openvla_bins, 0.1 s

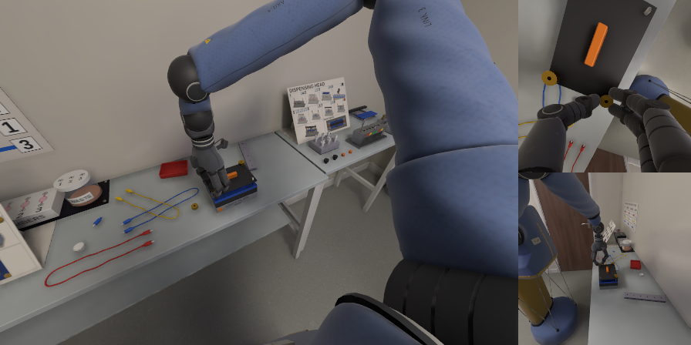R -155 53 650, 0 75 66, 76 43 -49, 13, tips 0 -19 176, 15 16 177, -15 17 178. Base. Camera 591, 0 -75 -66

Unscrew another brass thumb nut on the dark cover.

128 128 128 128 100 103 0 128 128 128 128 128 128 128 128 128 128 128 128
